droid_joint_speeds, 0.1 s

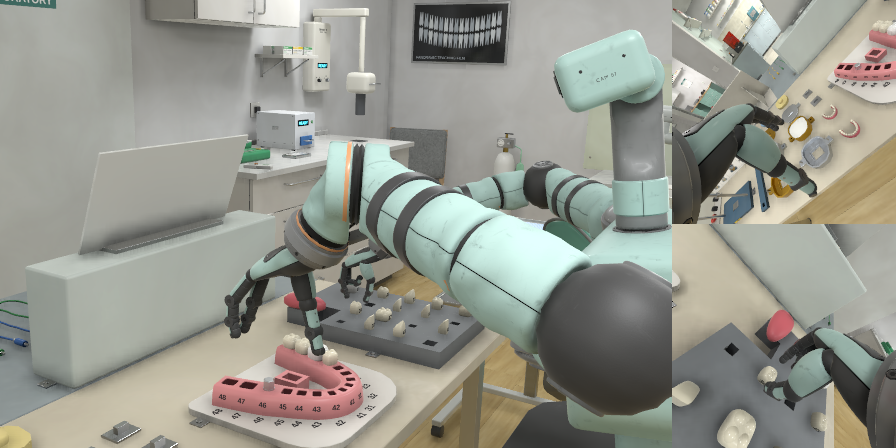R joints 87 71 -85 92 80 -57 71, 618 -290 73, 0 0 -100, 100 -2 0, 21, tips 13 16 104, 13 62 105, 5 37 62. L joints 99 131 -68 137 124 -77 56, 348 370 267, 0 0 -100, -100 0 0, 81, tips 13 10 103, 18 -89 104, 3 -90 105. Torso joints 219. Base. Camera -63 947 556, 50 -84 -23, -86 -52 2

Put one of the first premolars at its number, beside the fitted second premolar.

[-0.12, -0.05, -0.01, -0.03, -0.16, 0.10, 0.05, 0.75, -0.001, 0.011, 0.000, 0.001, -0.009, -0.007, 0.000, 0.000, 0.000, 0.00, 0.00, 0.00, 0.00, 0.00, 0.00, 0.00, 0.00, 0.000, 0.000, 0.000, 0.000, 0.000, 0.000, 0.000, 0.000, 0.000, 0.000, 0.000, 0.000, 0.00]
